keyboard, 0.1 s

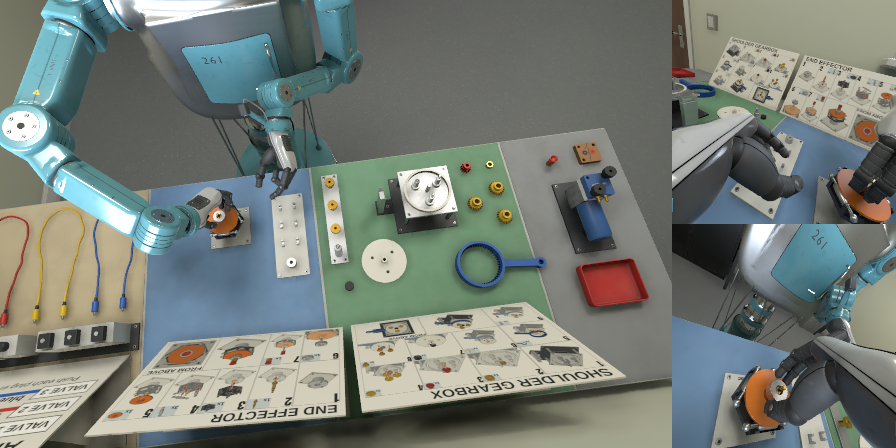R -323 818 313, 1 100 1, 44 -1 90, 33, tips 15 23 124, 24 71 125, 7 71 125. L -208 812 378, -54 57 -61, -75 0 66, 18, tips 15 -24 124, 15 -71 126, 6 -44 74. Base. Camera 1734, -5 94 33, 100 5 0

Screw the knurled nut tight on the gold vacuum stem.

R> q2 x9
